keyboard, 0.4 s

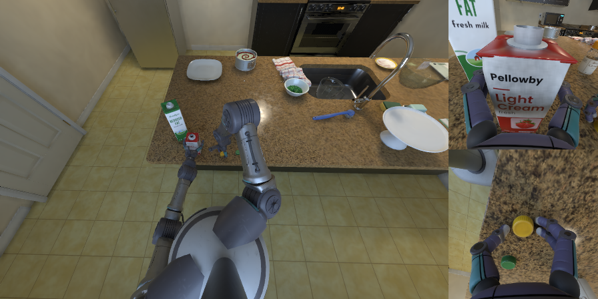R -8 683 368, 0 100 0, -49 0 87, 33, tips 0 -23 96, 8 22 97, -8 21 97. L -148 616 397, 5 11 99, 100 0 -5, 76, tips 0 44 96, 8 -43 97, -8 -43 97. Camera 1604, 0 87 50, 100 0 0

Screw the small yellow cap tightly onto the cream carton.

R> x5 thumb 0 4 0 index 0 -5 0 middle 0 -4 0 L> x8 thumb 0 -5 0 index 0 4 0 middle 0 4 0
